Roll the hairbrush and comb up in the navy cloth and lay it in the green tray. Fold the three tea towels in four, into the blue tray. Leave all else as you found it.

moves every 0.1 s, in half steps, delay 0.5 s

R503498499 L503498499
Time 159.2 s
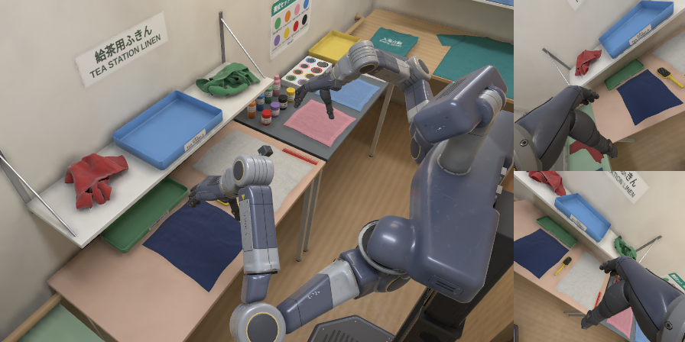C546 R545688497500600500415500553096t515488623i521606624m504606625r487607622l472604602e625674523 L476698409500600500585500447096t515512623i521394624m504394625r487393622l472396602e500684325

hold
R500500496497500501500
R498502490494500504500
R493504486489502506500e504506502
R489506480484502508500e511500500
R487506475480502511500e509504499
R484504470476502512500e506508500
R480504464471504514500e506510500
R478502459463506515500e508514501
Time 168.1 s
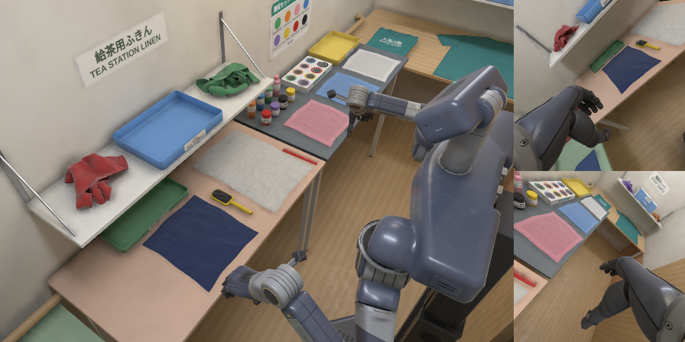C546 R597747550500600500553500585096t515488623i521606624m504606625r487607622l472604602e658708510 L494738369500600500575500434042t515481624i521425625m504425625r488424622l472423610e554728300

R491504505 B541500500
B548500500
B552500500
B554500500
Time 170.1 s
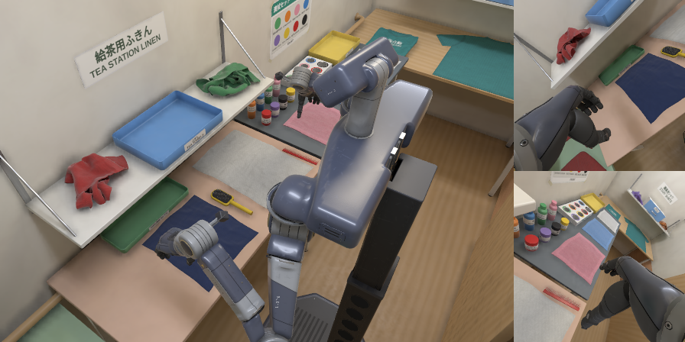C546 R551747578500600500553500585096t515488623i521606624m504606625r487607622l472604602e611708539 L448737398500600500575500434042t515481624i521425625m504425625r488424622l472423610e507728329

R501500498
R498508499e497508501 L500508500e497508501
R500520500e499520502 L500522500e498520499
R503532499e500534500 L501534498e498534499
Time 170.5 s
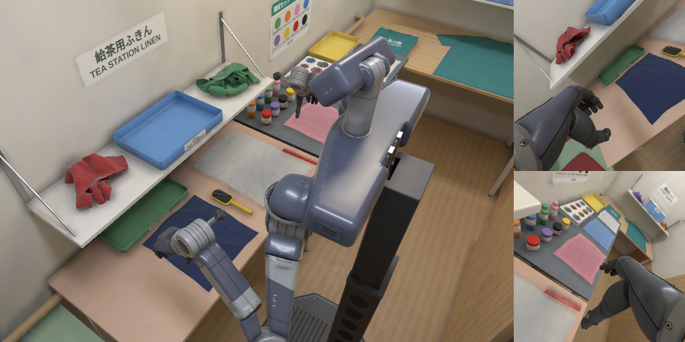C546 R550748579500600500552500585096t515488623i521606624m504606625r487607622l472604602e611708539 L447738399500600500575500433042t515481624i521425625m504425625r488424622l472423610e507728329

R503542497e501544498 L502542496e502544501
R503550497e501548498 L503550497e507550505
R503550499e499546497 L503550499e505548504
R501542498e498542499 L501542498e500542500
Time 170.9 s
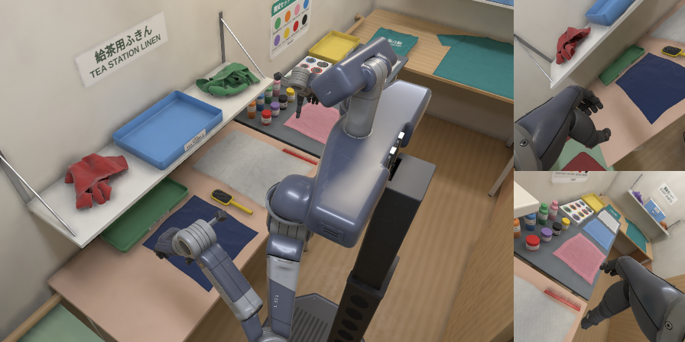C546 R550749579500600500552500585096t515488623i521606624m504606625r487607622l472604602e611710539 L447739398500600500575500433042t515481624i521425625m504425625r488424622l472423610e507730329

R501538498e497540501 L501540498e498538499
R501538498e499540502 L501538498e498540499
R501540498e500542500 L503540499e500542500
R501540498e500542500 L503540499e498540499
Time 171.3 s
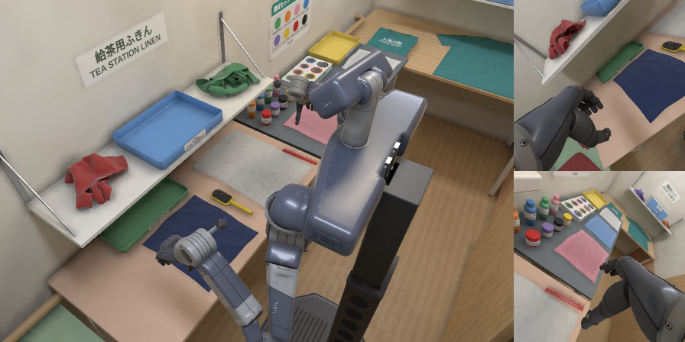C546 R550761579500600500553500585096t515488623i521606624m504606625r487607622l472604602e611720539 L447751398500600500575500433042t515481624i521425625m504425625r488424622l472423610e508740330

R503542499e500542500 L501542498e500542500
R503538499e500540500 L501540498e498540499
R501538498e499540502 L503540499e498540499
R501536498e499540502 L503536499e494538498
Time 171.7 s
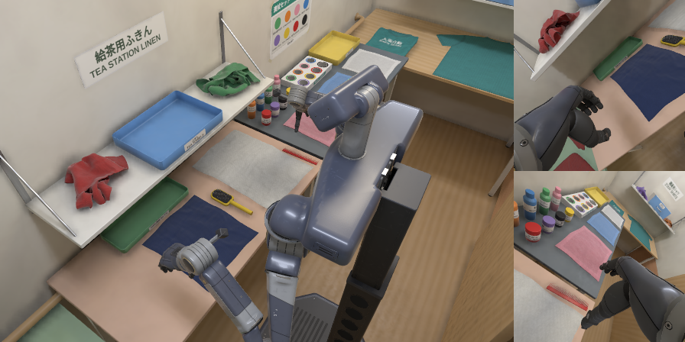C546 R550769579500600500553500585096t515488623i521606624m504606625r487607622l472604602e611729539 L447759398500600500575500434042t515481624i521425625m504425625r488424622l472423610e508749330

R501526498e498534504 L501526498e489532495
R501510498 L501512498
hold
R503500499
